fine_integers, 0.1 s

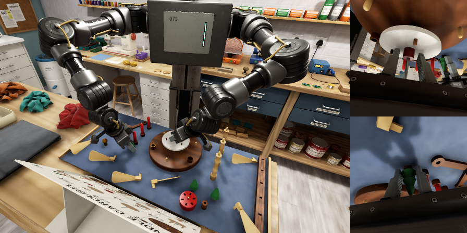R 481 -191 33, -25 28 -93, -74 -67 0, 28. L 454 -3 93, -45 -46 -77, 72 -70 0, 36. Camera 990 40 587, -80 -8 -59, -12 99 3
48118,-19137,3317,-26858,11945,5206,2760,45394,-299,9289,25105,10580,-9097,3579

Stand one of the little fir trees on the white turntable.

48331,-17531,5980,-27079,11548,5252,1786,46452,833,10564,25104,10584,-9099,3579
